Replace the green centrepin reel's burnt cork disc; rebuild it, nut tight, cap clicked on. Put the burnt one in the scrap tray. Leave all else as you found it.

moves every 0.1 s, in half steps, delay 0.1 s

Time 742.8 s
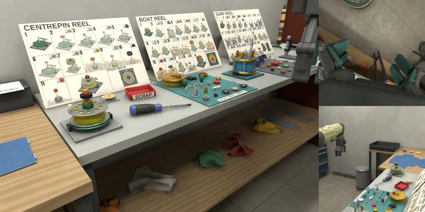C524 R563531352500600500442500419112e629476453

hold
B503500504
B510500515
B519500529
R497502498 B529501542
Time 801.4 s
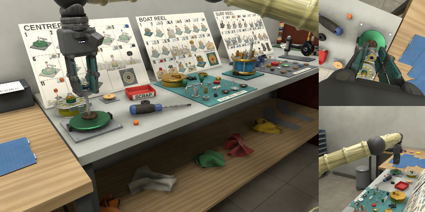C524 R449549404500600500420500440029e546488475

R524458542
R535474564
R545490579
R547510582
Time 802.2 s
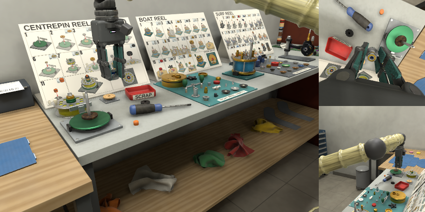C524 R463550430500600500420500440029e560486499

R506588512
R503578502
R500562500
R501544498
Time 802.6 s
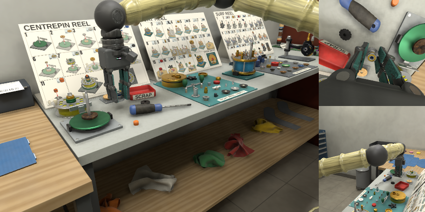C524 R465569433500600500420500440029e561494503

R501530498
R500518500
R500512500
hold
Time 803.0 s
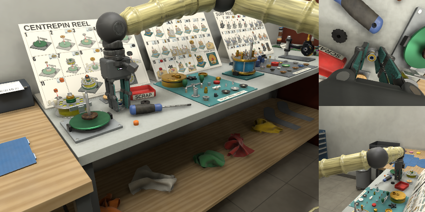C524 R465575433500600500420500440029e560497504

R501502498
hold
hold
R500500500
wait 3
R501500498500500500517
hold
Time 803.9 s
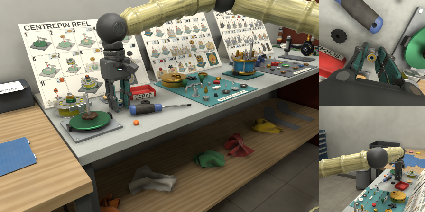C524 R465575433500600500420500440029e560497504

hold
hold
R498490499
R500472500
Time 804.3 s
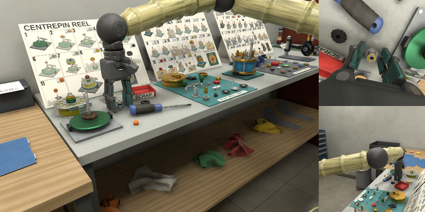C524 R465575433500600500420500440046e560497504

R501448498
R501424496
R495406489500500500512
R488402479
